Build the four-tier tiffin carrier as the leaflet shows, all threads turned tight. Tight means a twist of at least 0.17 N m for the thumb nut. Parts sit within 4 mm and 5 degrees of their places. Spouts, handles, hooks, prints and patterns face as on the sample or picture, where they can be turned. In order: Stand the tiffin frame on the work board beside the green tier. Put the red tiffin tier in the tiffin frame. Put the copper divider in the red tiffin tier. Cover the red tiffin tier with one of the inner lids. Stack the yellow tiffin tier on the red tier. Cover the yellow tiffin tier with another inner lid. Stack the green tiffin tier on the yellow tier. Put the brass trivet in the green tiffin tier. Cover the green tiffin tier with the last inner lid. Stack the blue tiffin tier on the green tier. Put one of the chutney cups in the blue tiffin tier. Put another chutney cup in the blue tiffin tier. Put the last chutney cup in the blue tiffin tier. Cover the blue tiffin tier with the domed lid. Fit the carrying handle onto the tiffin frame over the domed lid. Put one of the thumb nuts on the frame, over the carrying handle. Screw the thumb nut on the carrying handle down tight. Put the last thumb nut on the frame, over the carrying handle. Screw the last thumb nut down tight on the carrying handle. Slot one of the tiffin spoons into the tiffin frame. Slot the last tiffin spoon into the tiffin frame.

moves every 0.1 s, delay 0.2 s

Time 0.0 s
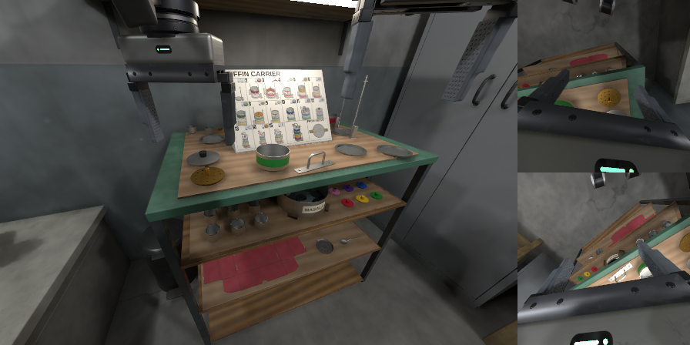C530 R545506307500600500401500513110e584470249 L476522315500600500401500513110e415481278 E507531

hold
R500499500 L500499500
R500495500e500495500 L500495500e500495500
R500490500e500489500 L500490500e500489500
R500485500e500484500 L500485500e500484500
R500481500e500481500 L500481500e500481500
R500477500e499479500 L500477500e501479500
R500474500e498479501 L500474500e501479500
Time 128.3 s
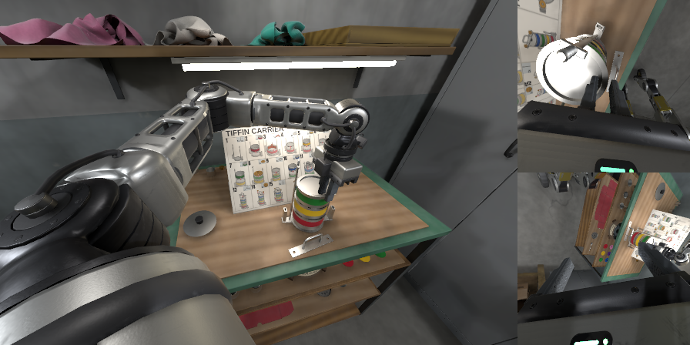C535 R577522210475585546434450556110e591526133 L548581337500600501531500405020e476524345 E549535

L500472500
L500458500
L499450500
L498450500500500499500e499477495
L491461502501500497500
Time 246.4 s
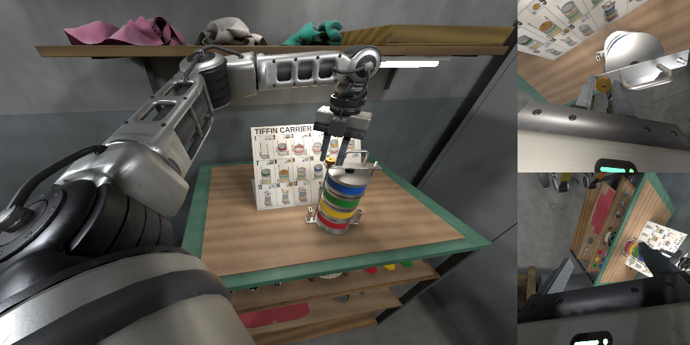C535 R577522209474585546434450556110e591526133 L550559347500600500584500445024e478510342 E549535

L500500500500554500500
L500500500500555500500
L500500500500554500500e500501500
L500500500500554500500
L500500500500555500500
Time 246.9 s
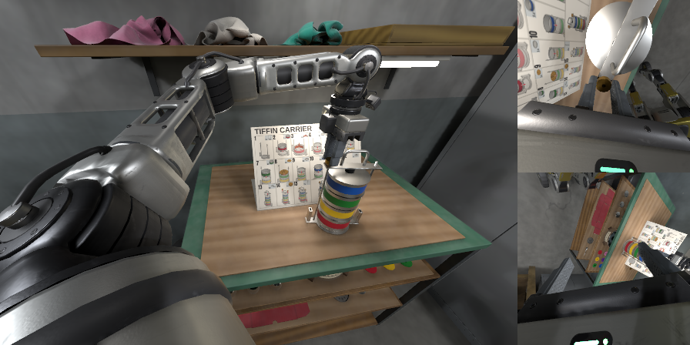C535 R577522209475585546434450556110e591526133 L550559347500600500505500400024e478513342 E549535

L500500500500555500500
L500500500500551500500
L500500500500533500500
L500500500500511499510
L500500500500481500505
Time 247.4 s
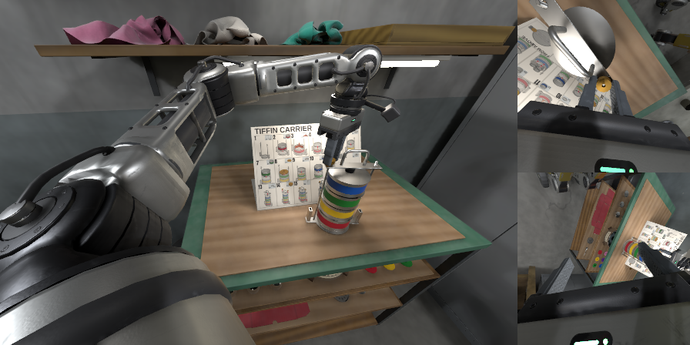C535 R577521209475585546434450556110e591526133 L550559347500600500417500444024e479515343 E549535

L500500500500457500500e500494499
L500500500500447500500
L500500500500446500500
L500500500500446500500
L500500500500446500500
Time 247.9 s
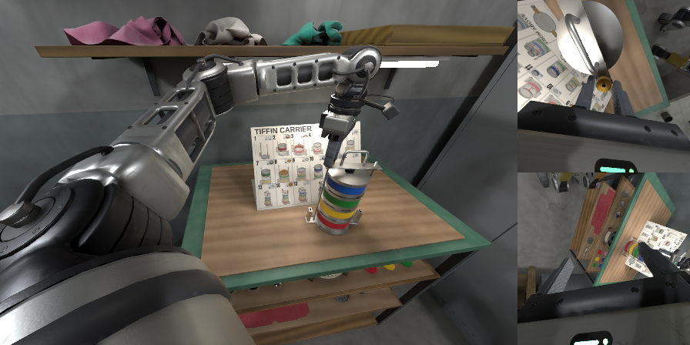C535 R577522209475585546434450556110e591526133 L550559347500600500448500415029e478514342 E549535

L500500500500445500500e499494498
L500500500500445500500
L500500500500446500500
L500500500500449500500
L500500500500467500500
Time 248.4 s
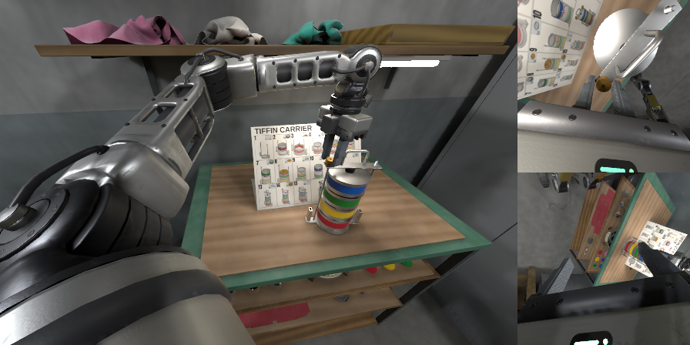C535 R577521209474585546434450556110e591526133 L550559347500600500548500412029e478511342 E549535

L500500500500486500500
hold
L500500500500499500500
hold
hold
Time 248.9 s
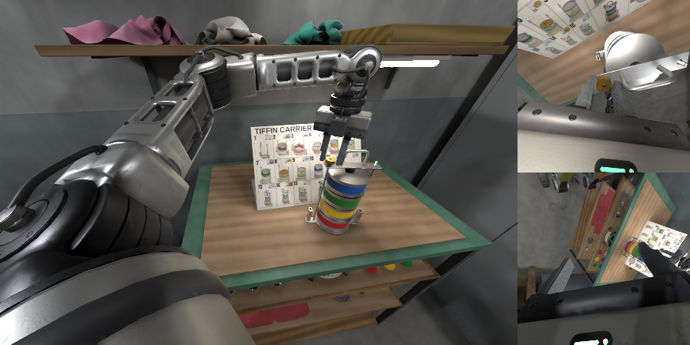C535 R577521209475585546434450556110e591526133 L550559347500600500585500448029e478511342 E549535

L500500500500523500491
L500500500500547500500
L500500500500554500500e500502501
L500500500500554500500
L500500500500554500500
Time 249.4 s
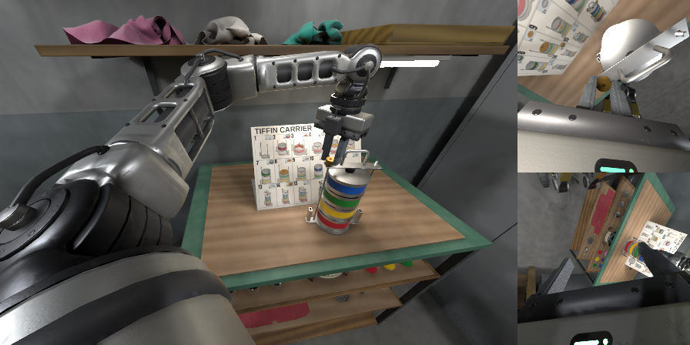C535 R577521209475585546434450556110e591526133 L550559347500600500554500416023e478512342 E549535

L500500500500554500500
L500500500500555500500
L500500500500555500500e500501500
L500500500500554500500
L500500500500551500500
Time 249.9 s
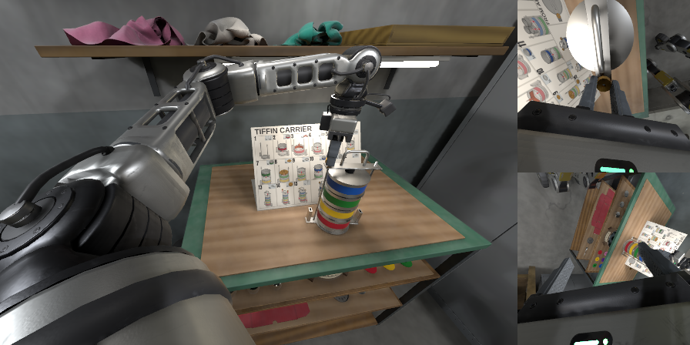C535 R577522209474585546434450556110e591526133 L550559347500600500455500411023e478514343 E549535

L500500500500534500500
L500500500500511500506
L500500500500481500500
L500500500500457500500
L501500500500447500500
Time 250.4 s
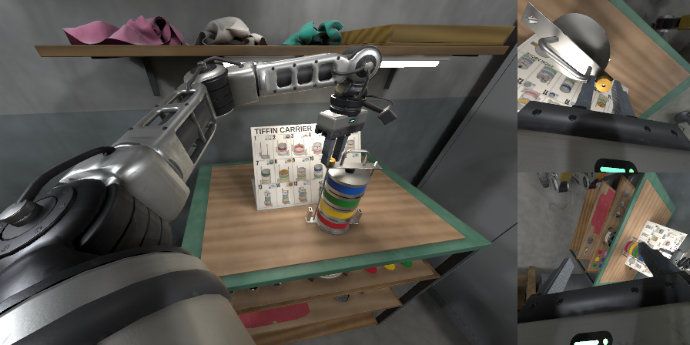C535 R577522209475585546434450556110e591526133 L550559347500600500414500449029e478515343 E549535

L501500500500446500500e499493498
L500500500500446500500
L499500500500445500500
L500500500500445500500
L500500500500446500500
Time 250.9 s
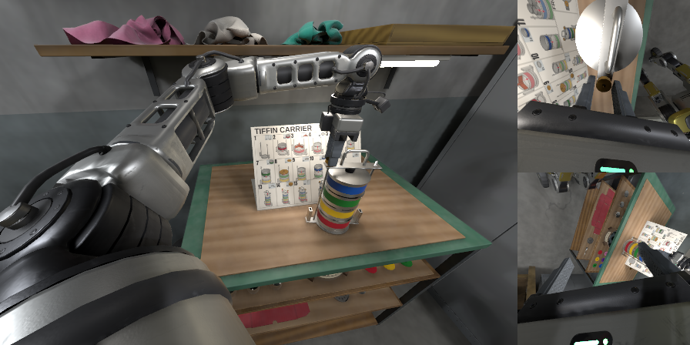C535 R577521209474585546434450556110e591526133 L550559347500600500497500400029e478513342 E549535

L500500500500446500500
L500500500500449500500
L500500500500466500500e500495499
L500500500500489500491
L500500499500519500500
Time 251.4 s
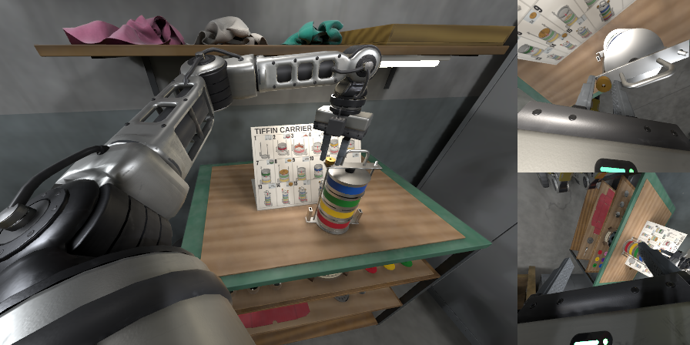C535 R577521209475585546434450556110e591526133 L550559347500600500582500442029e478512342 E549535

L500501500500543500500
L500501500500553500500
L500501500500555500500
L500501500500555500500e500501500
L500501500501554500500
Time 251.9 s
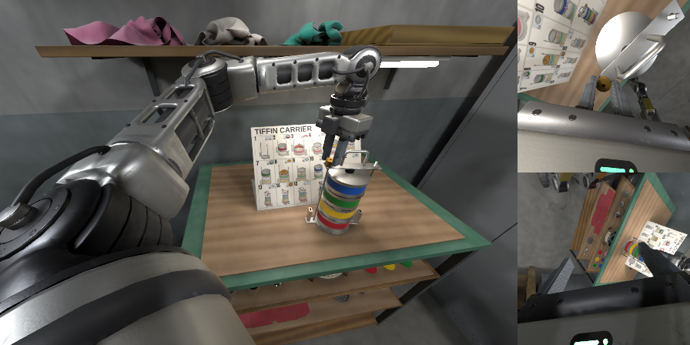C535 R577522209475585546434450556110e591526133 L550559347500600500536500407024e478512342 E549535

L500501500501554500500
L500501500500555500500
L500500500500555500500
L500500500500551500500
L500501500500533500500
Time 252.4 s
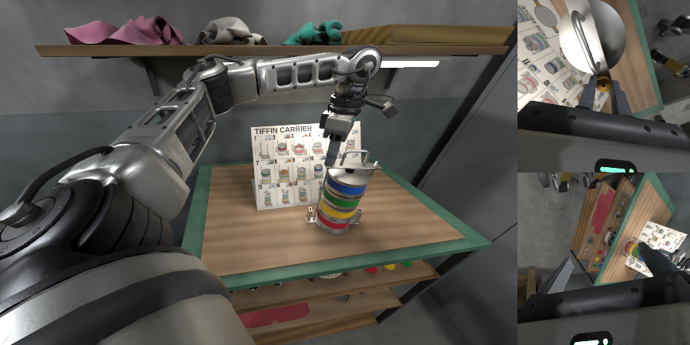C535 R577522209475585546434450556110e591526133 L550559347500600500437500422024e478514342 E549535

L500501500500511500510
L500501501500482500505
L500501501500457500500e499495499
L500499500500447500500
L500499499500446500500
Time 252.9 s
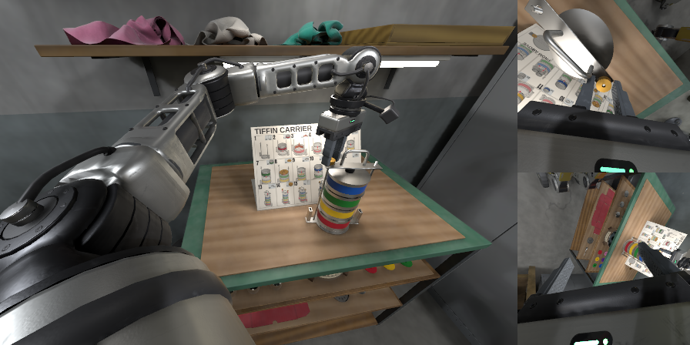C535 R577522209475585546434450556110e591526133 L550559347500600500424500435029e478515343 E549535

L500500500500445500500
L500500500500445500500
L500500500500446500500e499493498
L500500500500446500500
L500499500500446500500
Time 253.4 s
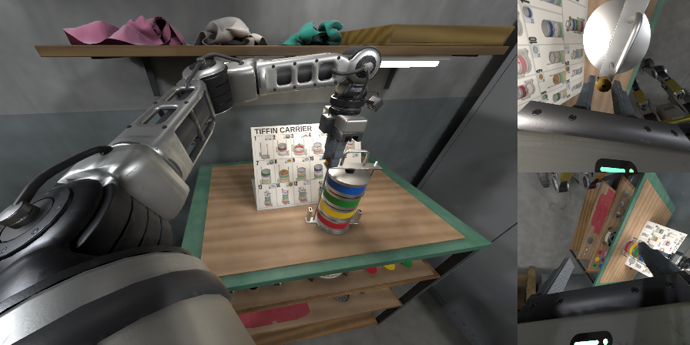C535 R577522209475585546434450556110e591526133 L550559347500600500518500402029e478513342 E549535

L500500500500449500500
L500500500500466500500
L500500500500485500500
hold
hold
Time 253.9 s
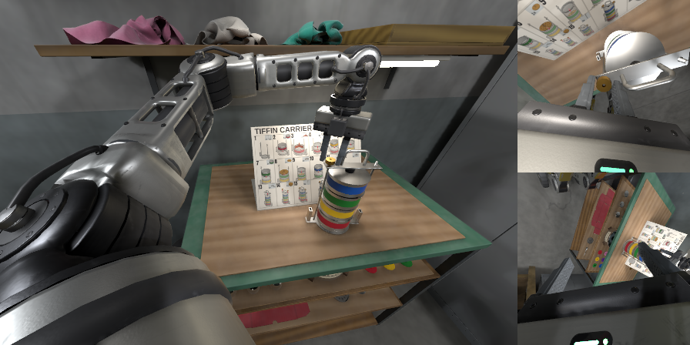C535 R577521209475585546434450556110e591526133 L549559347500600500585500447029e478511342 E549535

L500500500500523500491
L500500500500547500500
L500501500500554500500
L500500500500554500500e500500500
L500500500500554500500
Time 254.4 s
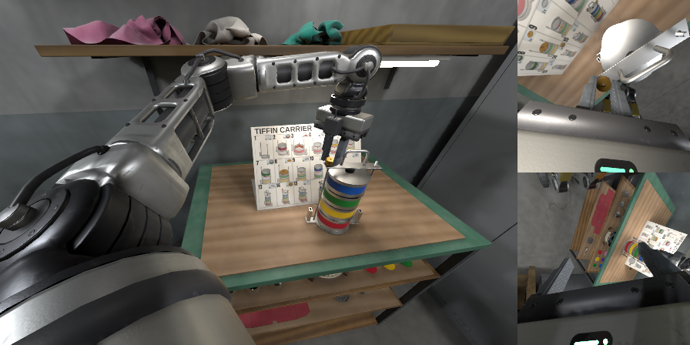C535 R577521209475585546434450556110e591526133 L550559347500600500554500416023e478512342 E549535

L500500500500555500500
L500500500500555500500
L500500500500554500500
L500500500500554500500
L500500500500551500500
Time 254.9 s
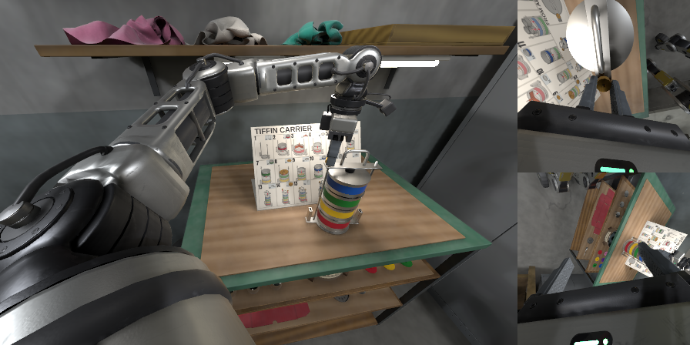C535 R577522209475585546434450556110e591526133 L550559347500600500455500411023e478514342 E549535

L500500500500534500500
L500500500500511500506
L500500500500481500500e499495499
L500500500500457500500
L501500500500447499500
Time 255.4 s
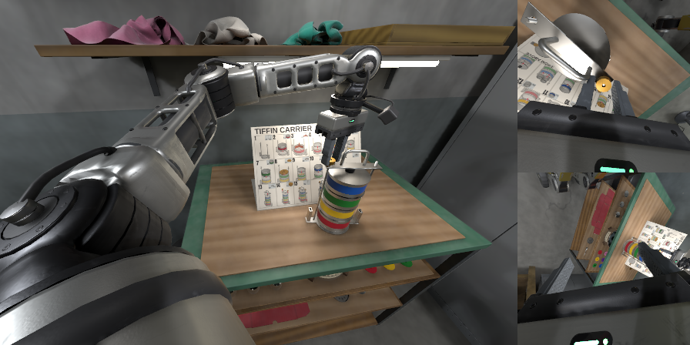C535 R577522209475585546434450556110e591526133 L550559347500600500414500448029e479516343 E549535

L500500500500446500500
L499500500500446500500
L500500500500446500500
L500500500500445500500e500493498
L500500500500445500500
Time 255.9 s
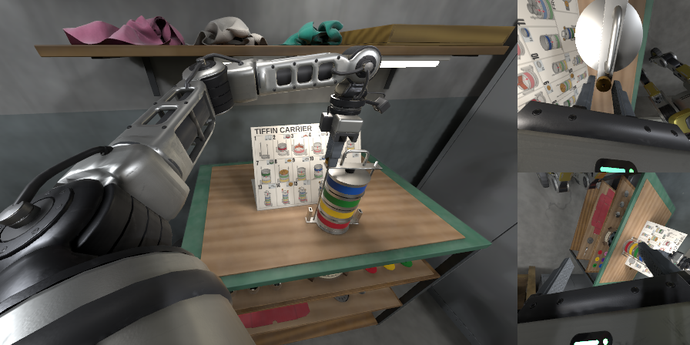C535 R577522209474585546434450556110e591526133 L550559347500600500497500400029e478514342 E549535

L500500500500446500500
L500500500500449500500
L500500500500466500500
L500500500500490500491
L501500500500519500500
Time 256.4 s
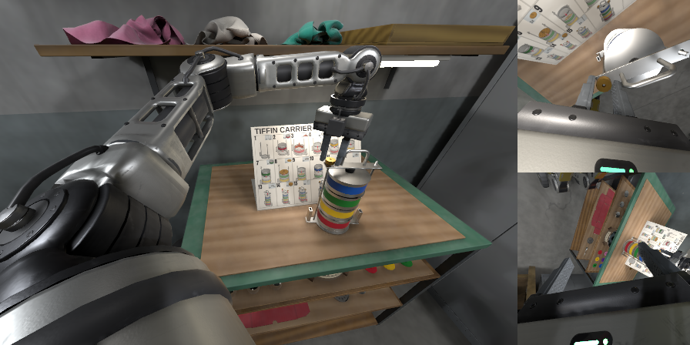C535 R577521209475585546434450556110e591526133 L550559347500600500582500442029e478511342 E549535

L501500500500543500500
L500500500500553500500e500502501
L500500500500555500500
L500500500500554500500
L500500500500554500500
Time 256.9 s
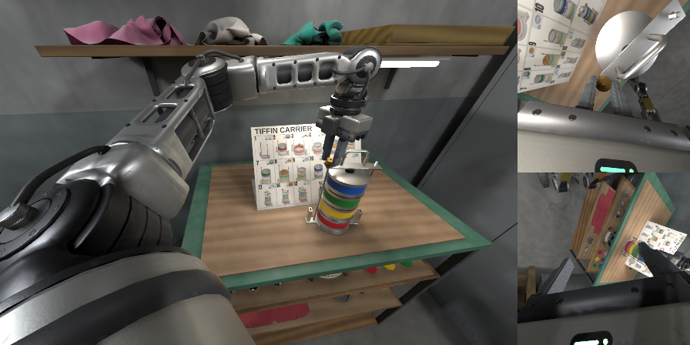C535 R577522209475585546434450556110e591526133 L550559347500600500536500407024e478512342 E549535

L501500500500555500500
L501500500500555500500e500501500
L500500500500554500500
L500500500500551500500
L500500500500534500500
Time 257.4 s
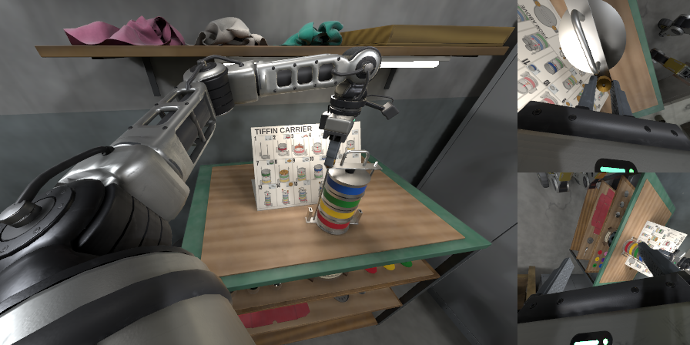C535 R577522209475585546434450556110e591526133 L550559347500600500437500422024e478514343 E549535

L500500500500511500510
L501500500500481500505
L500500500500457500500
L500500500500447500500
L500500500500446500500e499493498
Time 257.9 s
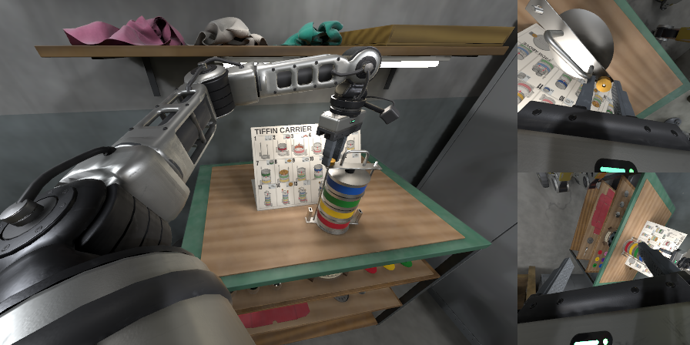C535 R577522209475585546434450556110e591526133 L550559347500600500424500435029e479515343 E549535

L500500500500446500500
L500500500500445500500
L500500500500445500500
L500500500500446500500
L500500500500446500500
